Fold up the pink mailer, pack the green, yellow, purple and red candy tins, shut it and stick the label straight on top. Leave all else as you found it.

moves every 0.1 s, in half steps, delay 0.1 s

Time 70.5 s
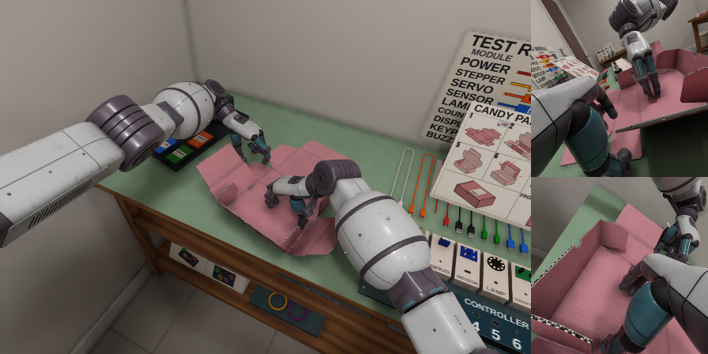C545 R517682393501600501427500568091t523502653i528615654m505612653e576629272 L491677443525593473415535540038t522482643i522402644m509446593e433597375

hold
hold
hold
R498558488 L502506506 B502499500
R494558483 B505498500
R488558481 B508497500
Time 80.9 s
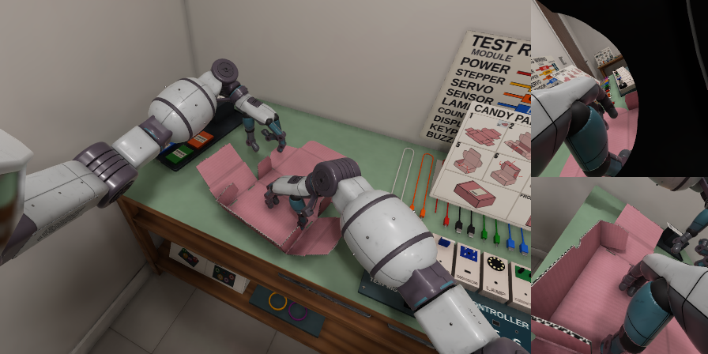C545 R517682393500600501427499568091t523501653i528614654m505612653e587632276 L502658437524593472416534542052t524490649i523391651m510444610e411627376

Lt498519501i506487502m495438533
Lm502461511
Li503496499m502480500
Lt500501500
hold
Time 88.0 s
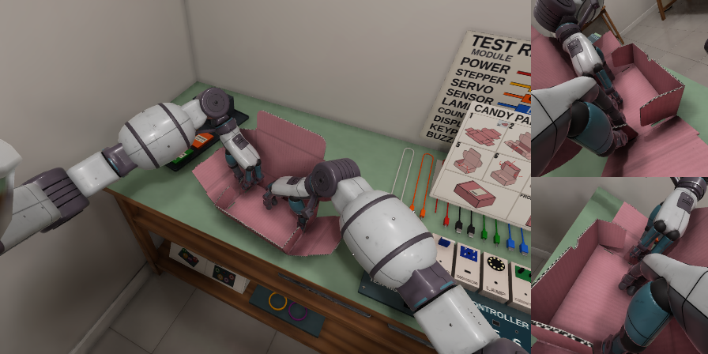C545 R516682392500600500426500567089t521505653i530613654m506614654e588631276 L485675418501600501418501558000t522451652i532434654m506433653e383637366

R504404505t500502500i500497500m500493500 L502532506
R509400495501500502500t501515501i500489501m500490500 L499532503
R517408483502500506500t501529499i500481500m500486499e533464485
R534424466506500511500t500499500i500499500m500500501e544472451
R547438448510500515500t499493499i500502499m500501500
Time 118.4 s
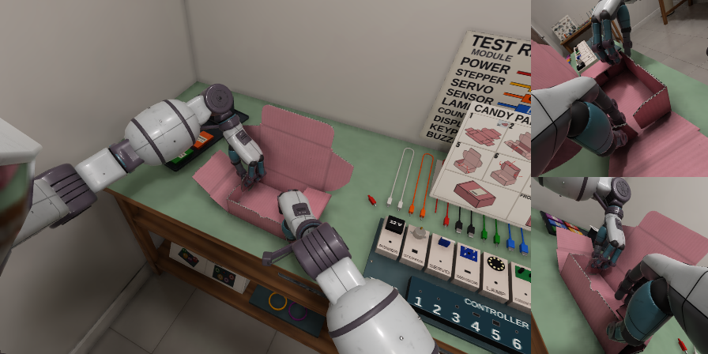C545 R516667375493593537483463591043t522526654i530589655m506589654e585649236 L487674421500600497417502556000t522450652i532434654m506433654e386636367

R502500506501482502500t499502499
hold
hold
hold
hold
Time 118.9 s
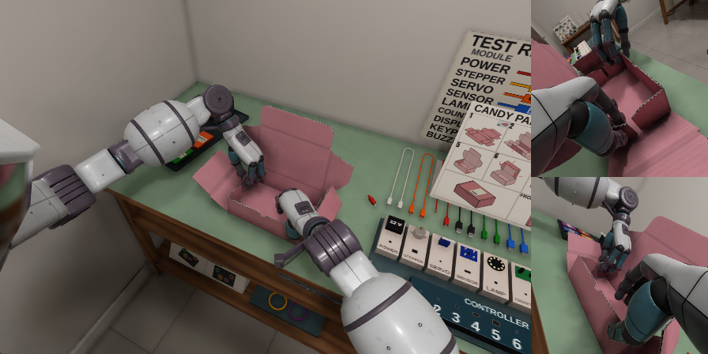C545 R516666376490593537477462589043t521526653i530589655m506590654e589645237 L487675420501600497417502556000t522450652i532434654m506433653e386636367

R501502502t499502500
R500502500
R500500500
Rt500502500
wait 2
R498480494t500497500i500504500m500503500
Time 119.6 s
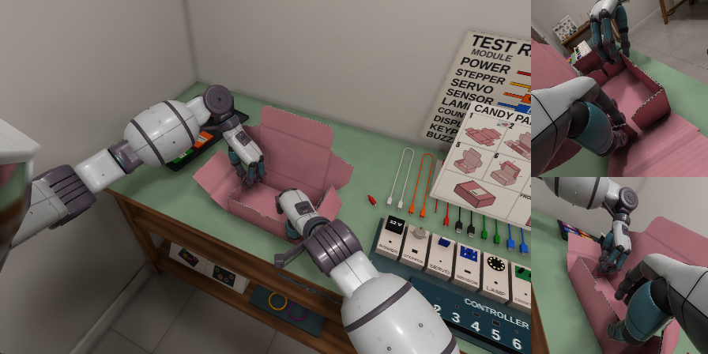C545 R516666375490592537477462589041t521527653i530589655m506590654e589645237 L487675420501600497417502556000t522450652i532434654m506433653e386636367

R498460488498502501500t500494500i500506500m500505500
R507458497494508500500t500493500
R519470510487516501500t500496500
R524486519483524500500
R527500522478528500500
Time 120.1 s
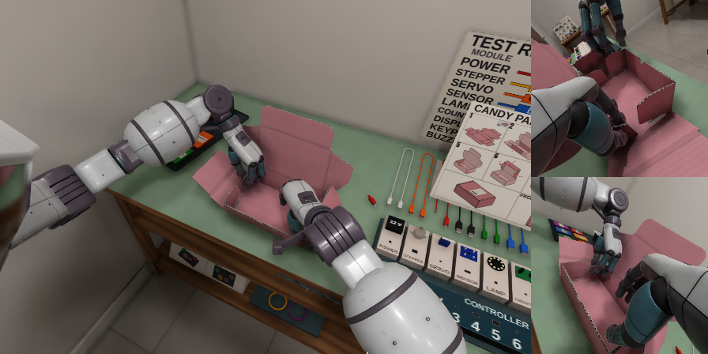C545 R519658375493595530487469594053t521521653i530595655m506594654e589644242 L487675420501600497417502556000t522450652i532434654m506433653e386636367

R527506522478530500500
R527506522478530498500
R527508522478530498500
R527508522478532500500
R527508522478532500500
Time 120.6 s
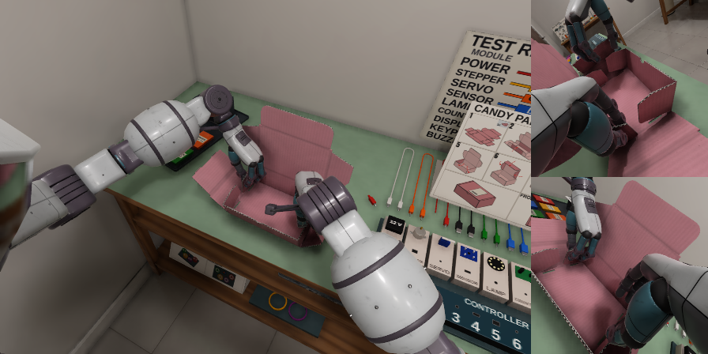C545 R526659380498599512515489598053t521521653i530595655m506594654e583646256 L487675420501600497417502556000t522450652i532434654m506433653e386636367

R527506520478528498500e483494558 Lt505467484m500512494
R516506515486518497500e493492539
hold
hold
R503500501500500500500
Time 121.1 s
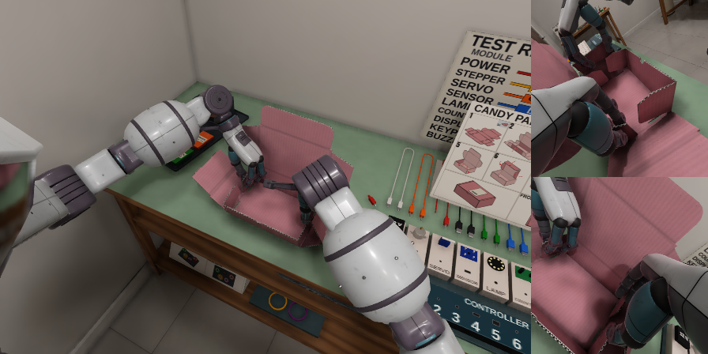C545 R530660382500600502529498596053t521521653i530595655m506594654e581645264 L487675420501600497417502556000t521451652i532434654m505434653e386636367

hold
R500504500
R497508493500496500500
R496512484502492499500
R499514492
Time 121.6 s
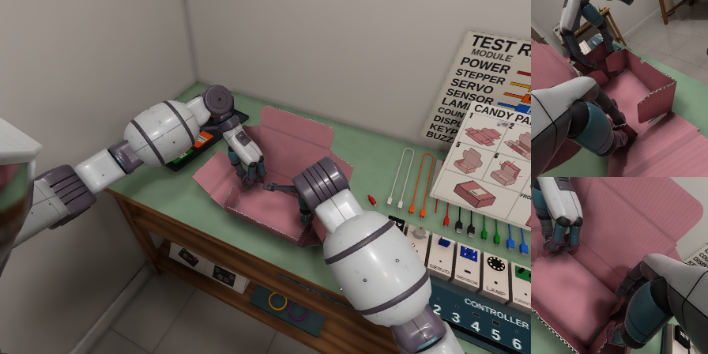C545 R529661380500600502526498597053t521521653i530595655m506594654e582646261 L487675420501600497417502556000t521451652i532434654m505434653e386636367

R503514503
R507512512
R509510518
R509512518
R508514516t501500500
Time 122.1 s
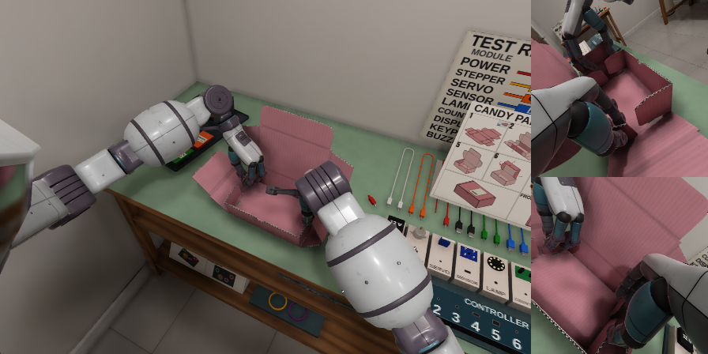C545 R531663383500600502525498597053t521522653i530595655m506594654e581646262 L487675420501600497417502556000t521451652i532434654m505434653e386636367

R508514514
R507514512t501499501
R505512509t501498501
Rt501497501
Rt501496501
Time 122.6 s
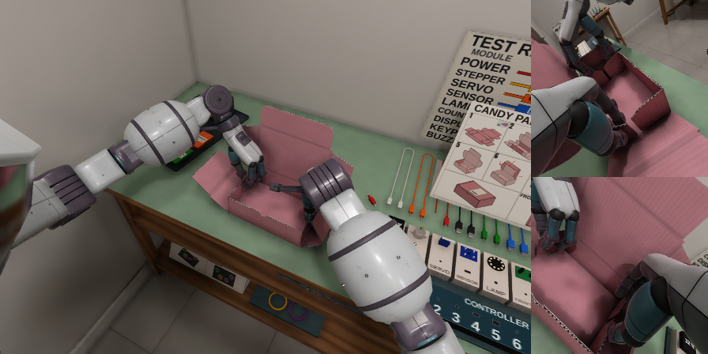C545 R532664385500600502525498597050t521524653i530595655m506594654e581646263 L487675420501600497417502556000t521451652i532434654m505434653e386636367

Rt501495501
R500510500
R500514500497500499500t501494500
R500520500494500500500
R501520502494500502500t501492500
R500520500496500501500t501491501
R499522498t501491501m500502501
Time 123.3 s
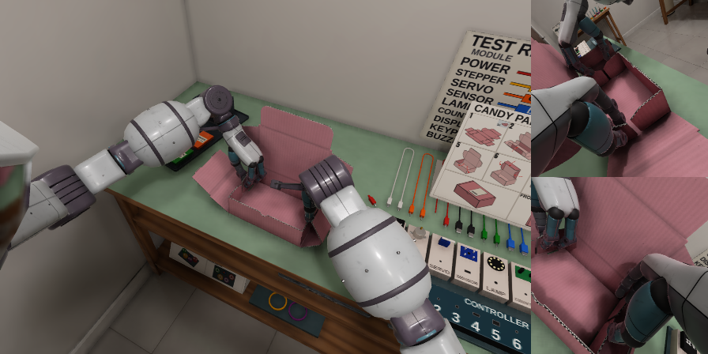C545 R533665386500600499525501597050t521524653i530595655m506593653e580645265 L487675420501600497417502556000t521450652i532434654m505434653e386636367

R499522498t501491501
R499522498498500501500t502490501m500503502
hold
Rt502489501
Rm500504502
Rt501489501m500505502 L501502504500500500500
Rt501488501
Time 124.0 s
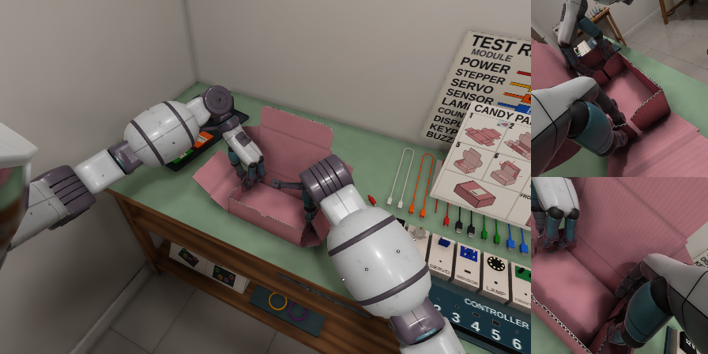C545 R533665386500600499525501597050t521523653i530595655m506593654e580645265 L487675420501600497417503556000t521451652i532434654m505434653e386637367

L501504504
Rm500506502
Rm500506503 L501502502500500500500t504467484
Rt502489501
Rm500507503
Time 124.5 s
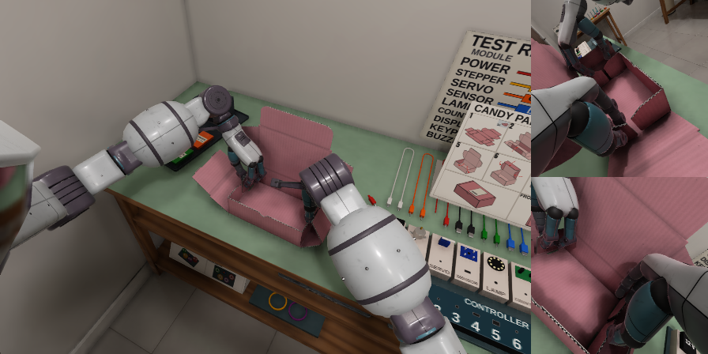C545 R533665386500600499525501597053t521521653i530595655m506593654e580645265 L487675420502600498417503556000t521451652i532434654m505434653e385637366

R499526496
Rm500508502 Lt504469486
Rt502491501 L503506501497500503500t502484494i498511496m501506497
L501510502496500506500t500500499i500499500m500501500
Rt502492501 L501512502t500501500m500499500
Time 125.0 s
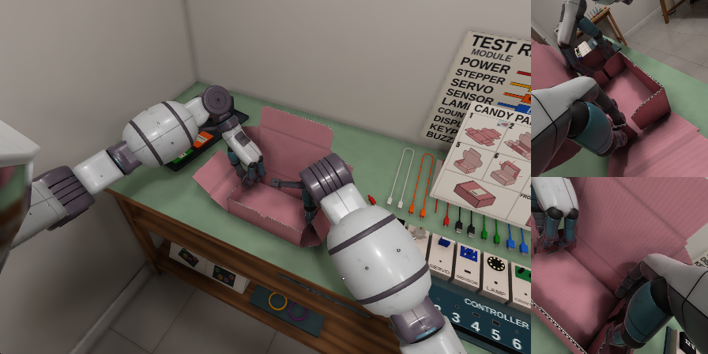C545 R532665386500600498525502597054t521520653i530595655m506594655e580645265 L487675420501600497417503556000t521451652i532434654m505433653e386636367

R499526498m499508502
L501510502499502503500t501500500i500499500m500499500
R499524496 Lt500501500i500499500m500499500
Lt500505500i500494500m500494500
Lt500510500i500489499m500489500
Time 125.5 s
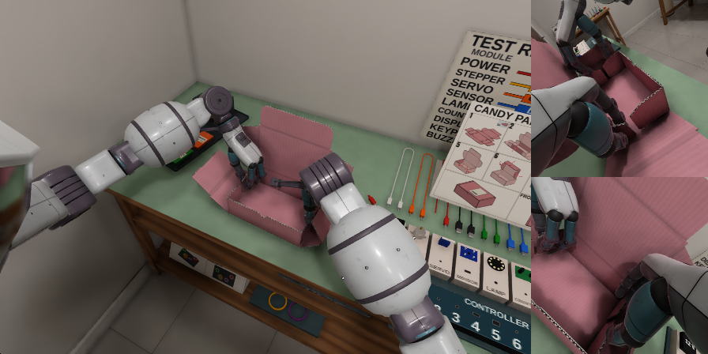C545 R532665386500600498525502597054t521520654i530595655m506595655e580645265 L486676420500600496417502556002t521454652i532431655m505431654e386636367

Rt502493500 Lt501511501i498489500m501489501
Lt501507501
hold
hold
Rt501497501i500499500m500503501
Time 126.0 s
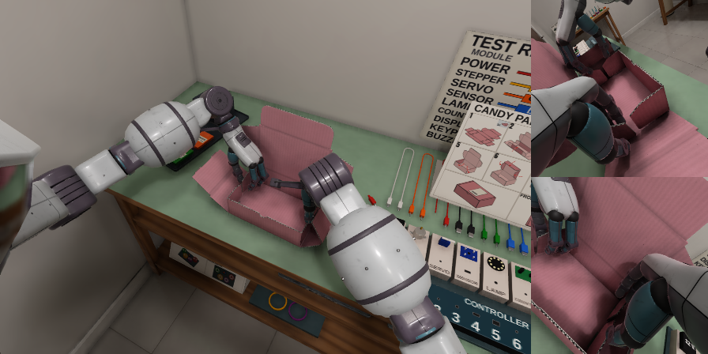C545 R532665386500600499525501597055t521520653i530595655m506595655e580645265 L486676420500600496418502556025t522464653i530420654m506419655e387636367

Rt501504500i500497500m500499500
Rt501508499i500495499m500497499
Rt500508499m500497500
R499520498t500503500i500498500 L501490502t500503500i500497500m500497500
R500522500t500501501i500501501m500500501 L501474502
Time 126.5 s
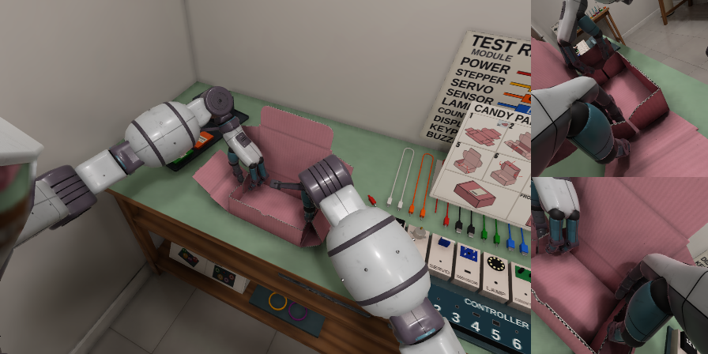C545 R532665386500600499525501597044t521526652i530590654m505592653e580645265 L487675420500600496418502556025t522465653i530419654m506419655e386636367

Rt500499501i500502501m500501501 L501456504
Rt500498500i500502500m500502501 L501442502
R501524497i500502500 L486436508497498497500
R501524497t500497500m500503501 L464442513494492489500
L437458520488488481500
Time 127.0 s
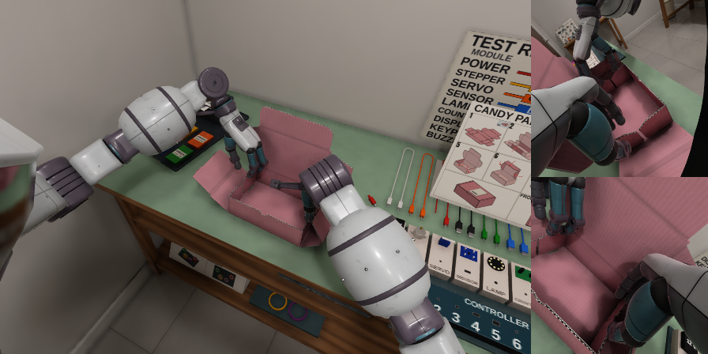C545 R532665386499600499525501597046t522526652i530593655m506591653e580645265 L483659421504600495416506554030t521467653i530417654m506416655e383632369

L418474527486486473500
Ri500501500 L409486530484482470500
Rt500496501 L406490529484482470500
L404494528486484473500
L401498531486484475500
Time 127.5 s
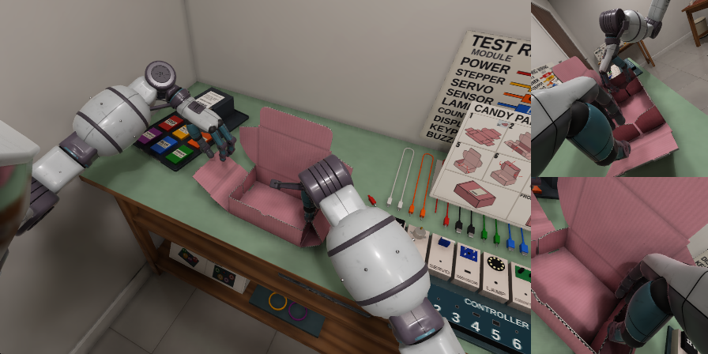C545 R532665386499600499525501597046t521526652i530594655m506592653e580645265 L460653427531594485415534539030t521467653i530417654m506416655e364635360

L404512534489488483500e450498474
L410526534495494491500
L439524525
L475514512
L499506503
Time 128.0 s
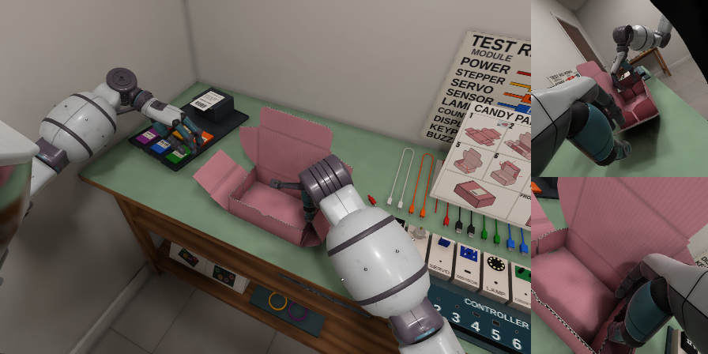C545 R532665386500600499525502597047t521526653i530594655m506592653e580645265 L441656434541590483416544532030t521467653i530417654m506416655e355634356

hold
hold
hold
hold
L500500500
hold
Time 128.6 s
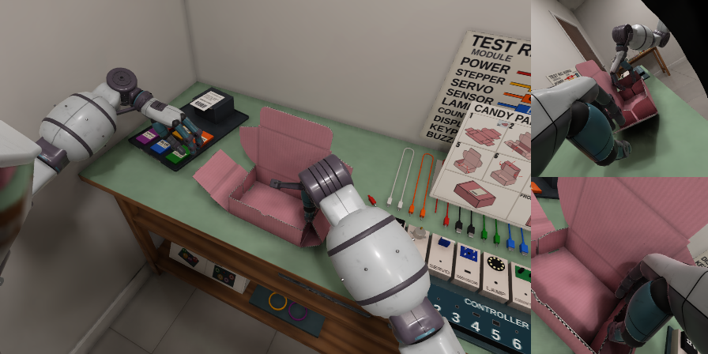C545 R532665386500600499525502597047t521526653i530594655m506592653e580645265 L442656433540590483416543533030t521467653i530417654m506416655e355634356

L500502500
hold
hold
L504536505
L508570503502500499500t500501500i500499500m500499500
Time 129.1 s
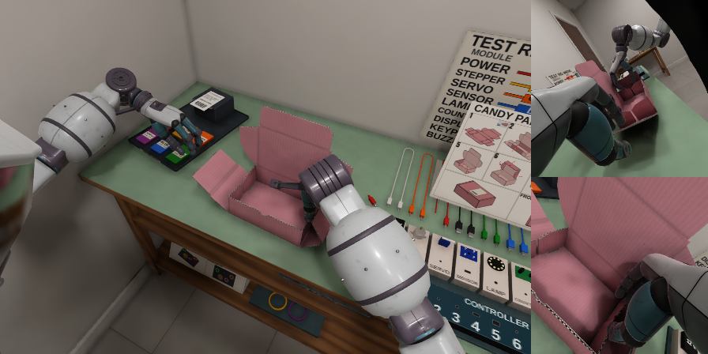C545 R532665386500600499525502597047t521526653i530594655m506592653e580645265 L441658433540590483416543533030t521467653i530417654m506416655e356635355

L516574498t500505500i500495500m500495500
L523546493t500508500i500492500m500492500
L535504485t500510500i500490500m500491500
L543468477500500500500
L551456472m500494501
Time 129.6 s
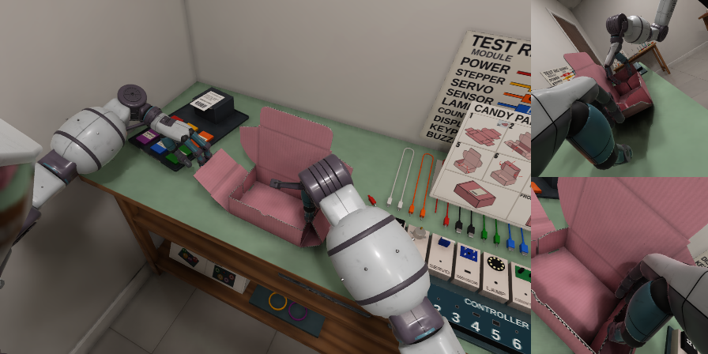C545 R532665386500600499525502597047t521526653i530594655m506592653e580645265 L448664430541590484416544533047t521477653i530409654m506409654e358639353

L561466468i499495501m500495501
L566478466e508508499
L569492463i500499500m500496500e512510498
L572498464i500501500m500498500
R502526499 L572498464501500504500
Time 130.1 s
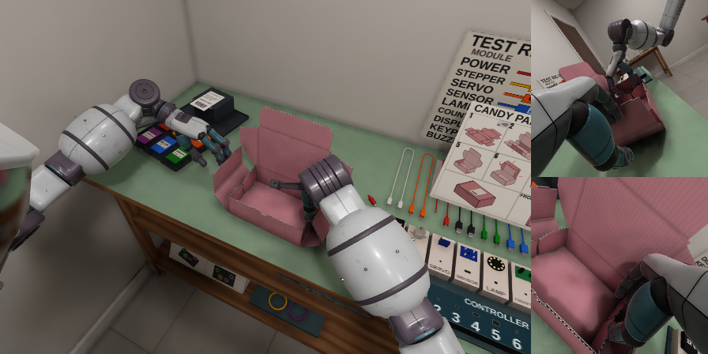C545 R532665386500600498525502597047t521526653i530594655m506592653e580645265 L465657421541590484417544533054t521478653i530405655m506403654e362642353

L569504463502500506500i500501500m500501500
R501524497 L566508466501500504500m500501500
L563524468m500502500
L552536474499502498500
L539538479498512494500
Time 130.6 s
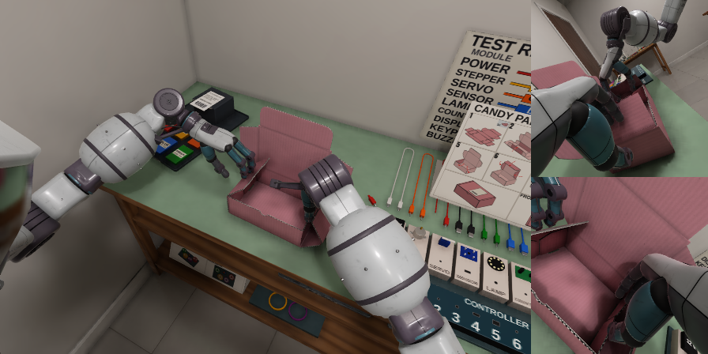C545 R532665386500600498525502597047t521526653i530594655m506592653e580645265 L482662411539591484416542534051t521478653i530409654m506405654e369647351

L525534486497520493500i500496500
L508534488498514494500i500497500
L497536486498504501500t500499500i500499500m500501500
L494534483504502509500t500497500i500503500
L495530482509500518500t500494500i500505500m500502500
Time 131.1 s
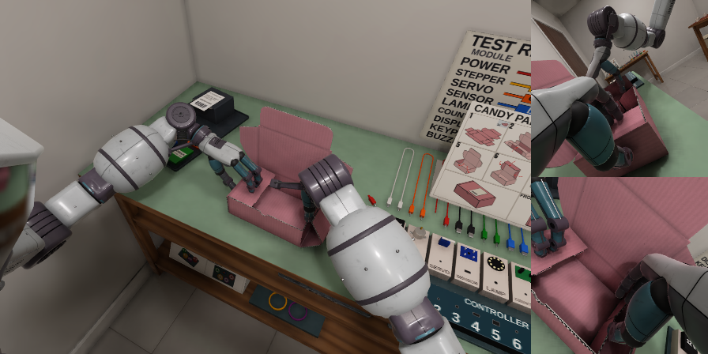C545 R532665386500600498525502597047t521526653i530594655m506592653e580645265 L484670407539590480420543542052t521478653i530406655m505405654e372649350

L497524486512500525500
L498518488512500527500
L499510496509500518500t500496499i500504500m500504500
Li500505500
Lt500497499
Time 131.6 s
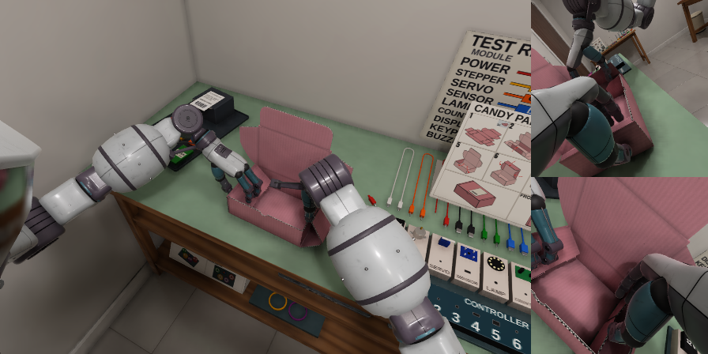C545 R532665386499600498525502597047t521525653i530594655m506592653e580645265 L483673404523597488414526544042t522471653i529410655m505408654e370647352

L501502502t500497499i500505499m500503499
Lt500497500
L501504502501500502500
L503508501506500511500m500502500
L504514500510500520500
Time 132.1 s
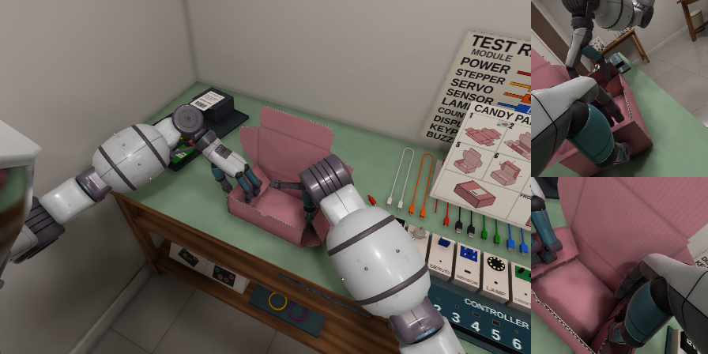C545 R532665386500600498525502597047t521525653i530594655m506592653e580645265 L482674404520598490413522545038t521470653i529412654m505410654e370646353

L504518500510500522500t501497500
L503522501510502520500i500502500m500501500
L501520502509502518500i500502500m500502500
L500518504508500514500t500498499i500503500
L498514505504500509500i500503500m500502500
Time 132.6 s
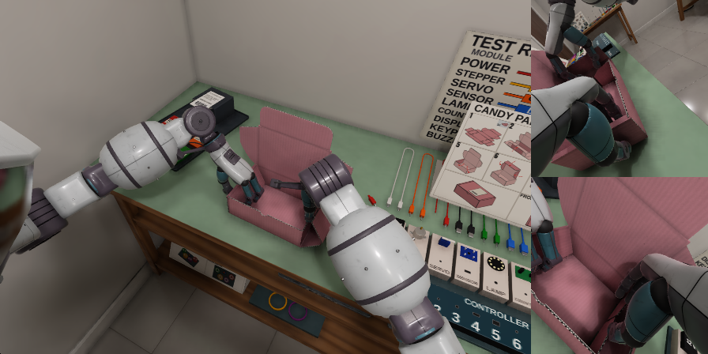C545 R532665386500600498525502597047t521525653i530594655m506592653e580645265 L482678404503600498411504546034t522467653i529414654m505412654e371643356

L498512505502500506500t500498500i500503500
L498510505m500501500
L495508504t500498500i500503500m500502500
Lt500496499i500504499m500503500
L499504503t500495499i500505499
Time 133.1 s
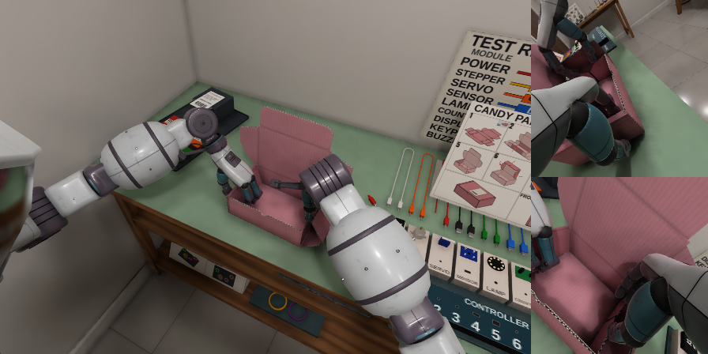C545 R532665386499600498525502597047t521525653i530594655m506592653e580645265 L481680405500600500411500546028t522464652i529417654m506415654e371643356

L501502502t500495499i500505499m500503500
Lt500495499i500505499
Lt500495499i500506499m500503499
L499502503t500494499i500506499m500503499
L497504503t500494499i500507499m500503499
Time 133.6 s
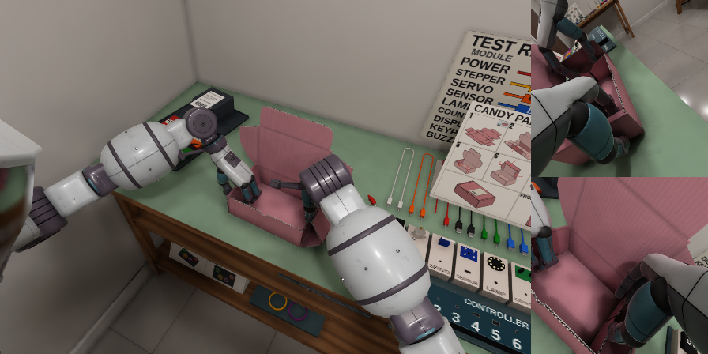C545 R532665386499600498525502597047t521525653i530594655m506592653e580645265 L480680405500600500411500546019t522459651i529421653m506419653e371643356

L495504504t501493499i500507499m500503500
Lt501492498i500507498m500503499
L498502505t501492498i500507498m500504500
Lt501492498i500508498m500504500
Lt501492498
